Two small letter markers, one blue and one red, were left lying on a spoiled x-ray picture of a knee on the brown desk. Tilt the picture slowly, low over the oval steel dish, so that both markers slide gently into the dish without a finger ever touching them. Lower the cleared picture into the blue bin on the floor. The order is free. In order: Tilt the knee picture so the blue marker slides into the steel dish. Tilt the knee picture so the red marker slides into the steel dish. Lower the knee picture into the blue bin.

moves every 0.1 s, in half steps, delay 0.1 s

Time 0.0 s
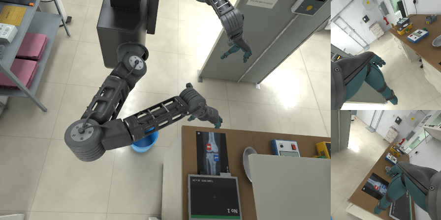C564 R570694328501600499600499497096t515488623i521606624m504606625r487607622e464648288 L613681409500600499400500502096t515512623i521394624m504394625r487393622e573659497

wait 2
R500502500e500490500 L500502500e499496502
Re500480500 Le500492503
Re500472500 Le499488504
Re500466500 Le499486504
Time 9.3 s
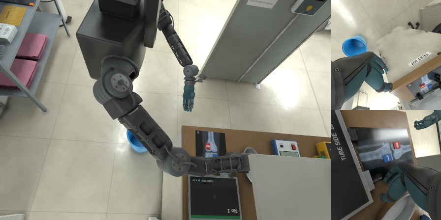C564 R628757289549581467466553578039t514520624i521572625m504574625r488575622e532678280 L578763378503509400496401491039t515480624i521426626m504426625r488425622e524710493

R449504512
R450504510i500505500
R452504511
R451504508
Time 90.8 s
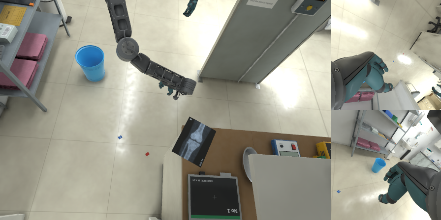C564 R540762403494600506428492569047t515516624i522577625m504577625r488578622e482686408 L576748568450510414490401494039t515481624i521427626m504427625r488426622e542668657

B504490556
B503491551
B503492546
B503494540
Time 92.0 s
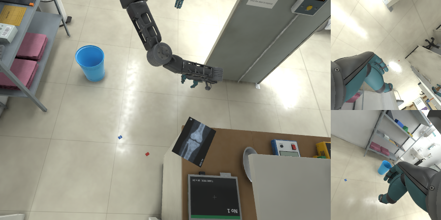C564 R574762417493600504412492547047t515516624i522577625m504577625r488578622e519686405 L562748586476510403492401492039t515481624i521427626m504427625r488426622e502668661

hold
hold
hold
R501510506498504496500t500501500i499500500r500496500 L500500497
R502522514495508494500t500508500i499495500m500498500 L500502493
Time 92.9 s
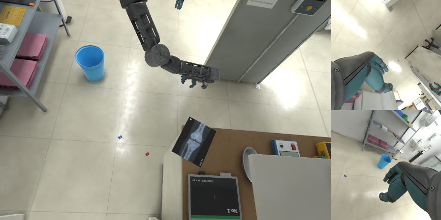C564 R575772423503600497420504560036t515523624i521572625m504575625r488574622e514691406 L562749583477510403491401492039t515481624i521427626m504427625r488426622e502669661

R506566552489564472500m500499500 L504508465500496497500
R505554546492568474500 L504510465498496496500
R501540536497570478500 L504510465498496496500
R500530527500570480500 L504510465500496497500
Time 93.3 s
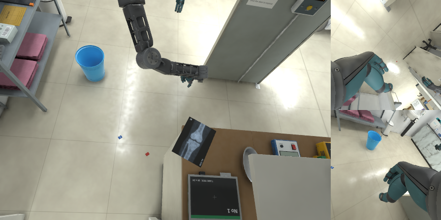C564 R577784433517597484456522587039t515520624i521574625m504574625r488574622e503696405 L563751576480509402489401493039t515481624i521427626m504427625r488426622e503673660

R494522518505570484500 L504508465500494497500
R492514511507570488500e445500484 L504508465498494496500
R488508506510570490500 L505508464498494496500
R487504500513570492500 L506508465
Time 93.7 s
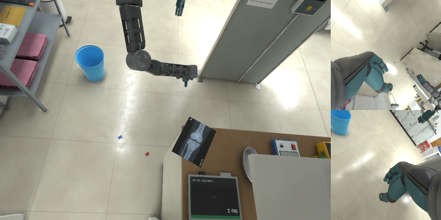C564 R576788436518596478506522597039t515520624i521574625m504574625r488574622e491697402 L564753569484509402487401493039t515481624i521427626m504427625r488426622e504677658

R482500497516570495500 L508508466500496497500
R479498492517570498500 L508508466498494496500
R476494489520570500500 L506508465498494496500
R474492488523568500500 L506508465498494499500
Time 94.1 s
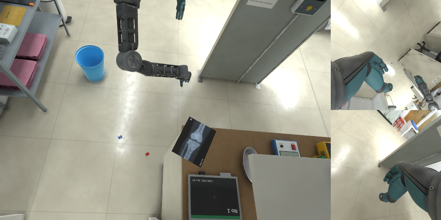C564 R572788436511598481553510584039t515520624i521574625m504574625r488574622e480696400 L566755561488508401485401494039t515481624i521427626m504427625r488426622e504682655

R472490487527568500500 L508506466498494499500
R471488486529566502500 L509506464500494497500
R469486484530566503500 L509506464500494497500
R469486484532564504500 L511506466498494496500
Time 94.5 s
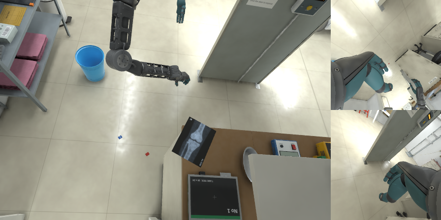C564 R566786434505600497586497551039t515520624i521574625m504574625r488574622e467694400 L567756554492507401484401494039t515481624i521427626m504427625r488426622e505687652

R466484485534564505500 L510506467
R467484488535562506500 L508506466498494499500
R467482488538560506500 L510506467498494499500
R468482486541560506500e429512544 L508506466498494499500
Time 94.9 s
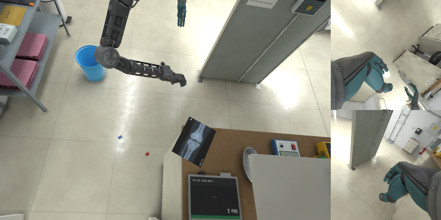C564 R559782432505598519599493508039t515520624i521574625m504574625r488574622e453695405 L569757547496506400483402495039t515481624i521427626m504427625r488426622e505693648

R468482486542558507500 L509506464500494500500
R469482492542558507500 L511506466500494500500
R470480490542556507500 L511506466500494500500
R469480492544554508500 L510506467
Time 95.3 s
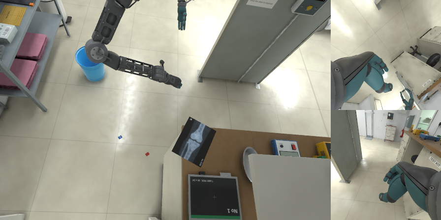C564 R553778430515589544594501466039t515520624i521574625m504574625r488574622e440697416 L572758540500505400482402495039t515481624i521427626m504427625r488426622e506698644

R472482491547552508500 L508506466500496500500
R473482492547552508500 L509504464500494500500
R474482495548552509500 L508504463499494502500
R472482497548550509500 L508504466499494502500
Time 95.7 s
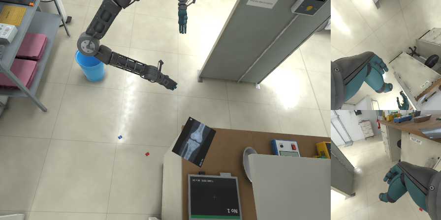C564 R548774429531572562574522437039t515520624i521574625m504574625r488574622e431698426 L573759533503505400483402495039t515481624i521427626m504427625r488426622e506703639

R475482496550550510500 L508504466
R477484498550548510500 L506506465500496503500
R477486498552548511500 L509504464500494503500
R478486499553546510500 L506504465502494504500
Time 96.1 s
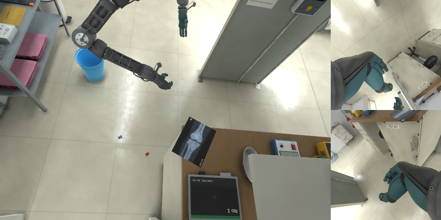C564 R544770429548553570551548428039t515520624i521574625m504574625r488574622e426699434 L575760527506504400484401495039t515481624i521427626m504427625r488426622e506707634

R477486500553546510500 L505504464502496504500
R479488502552544511500 L506504465501496506500
R479490504553544512500 L506504465501496506500
R481490506556542512500 L504506465502496507500
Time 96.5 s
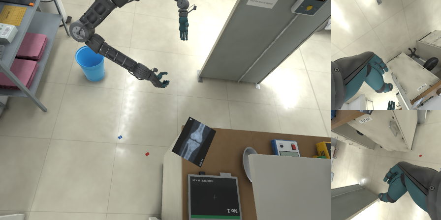C564 R539766429570529565521579442039t515520624i521574625m504574625r488574622e422699447 L577761518510505401488401494039t515481624i521427626m504427625r488426622e506713626

R481492506556540512500 L504504465502496507500
R482492507553538512500 L504504465502496507500
R484494508546532512500 L503502470
R488496509537524510500 L501502476502498504500
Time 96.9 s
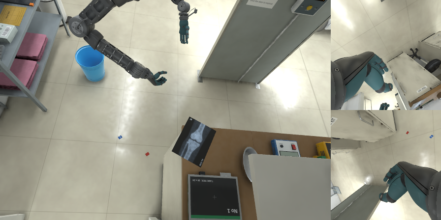C564 R537764429584514552503595470039t515520624i521574625m504574625r488574622e420699452 L577762512512507401492401492039t515481624i521427626m504427625r488426622e507716621

R492498507525516506500 L499502484502498504500
R496498505515510504500 L500502490
hold
R500500500503502500500
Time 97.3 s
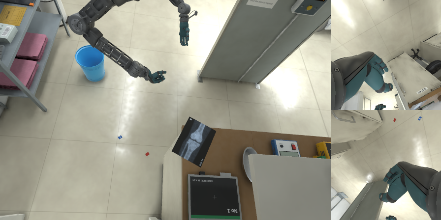C564 R535763431590509542495599490039t515520624i521574625m504574625r488574622e419699455 L577763508513508401495401491039t515481624i521427626m504427625r488426622e507718617

hold
hold
hold
B501496500
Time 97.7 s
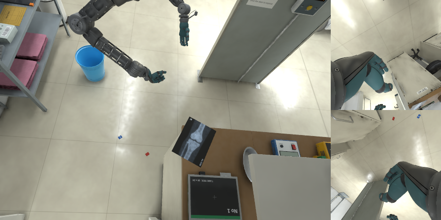C564 R535763431590508542495599491039t515520624i521574625m504574625r488574622e419699456 L577763508513508401494401491039t515481624i521427626m504427625r488426622e507718617

B502489500
B504480501
B506472501
B507464501
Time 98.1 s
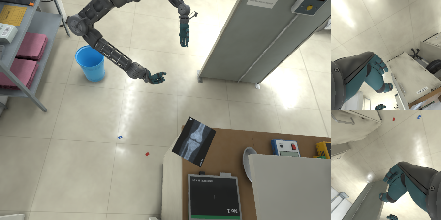C564 R535763427590508542495599491039t515520624i521574625m504574625r488574622e419699451 L577763505513509401494401491039t515481624i521427626m504427625r488426622e507718613

B508456501
B510450501
B512444502
B512439502
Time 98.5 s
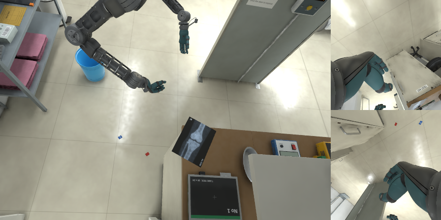C564 R534763409590508542495599491039t515520624i521574625m504574625r488574622e419699434 L577763487513508401495401491039t515481624i521427626m504427625r488426622e506718596

B512434502
B513431502
B514428502
B514426502
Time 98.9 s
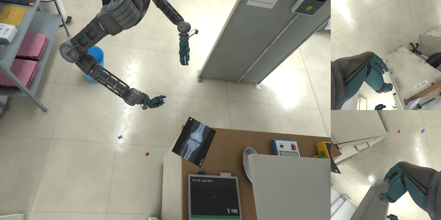C564 R534763383590508543495599491039t515520624i521574625m504574625r488574622e419699407 L576763461514508401495401491039t515481624i521427626m504427625r488426622e505718569

B514426502
B514427502
B513428502
B512430502
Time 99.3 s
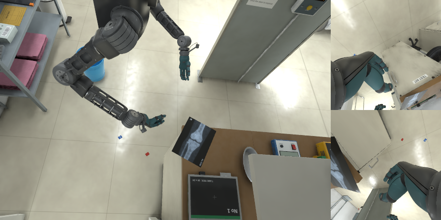C564 R535763352590508543495599491039t515520624i521574625m504574625r488574622e419699375 L576763430514508401495401491039t515481624i521427626m504427625r488426622e504718538

B512433502
B512438502
B510443502
B509449501
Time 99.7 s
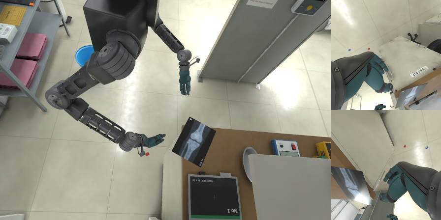C564 R535763321589508544495599491039t515520624i521574625m504574625r488574622e419699341 L575763400515508402495401491039t515481624i521427626m504427625r488426622e502718504

B508455501
B507462501
B505470501
B503478501
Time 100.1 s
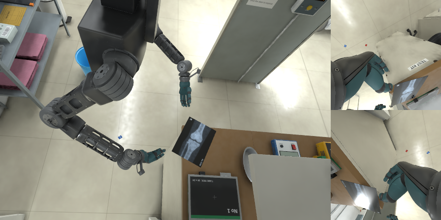C564 R534763303589508544495599491039t515520624i521574625m504574625r488574622e418699324 L575763382515508402495401491039t515481624i521427626m504427625r488426622e502718488

B502487501
hold
hold
hold
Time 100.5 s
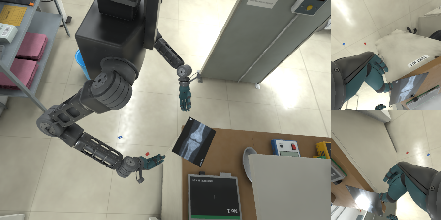C564 R534763298589508544495599491039t515520624i521574625m504574625r488574622e418699320 L575763377516508402495401491039t515481624i521427626m504427625r488426622e502718484

hold
hold
hold
R502500501i500499500m500499500r500498500 L500500497t500499501i500502500m500501501r500501500
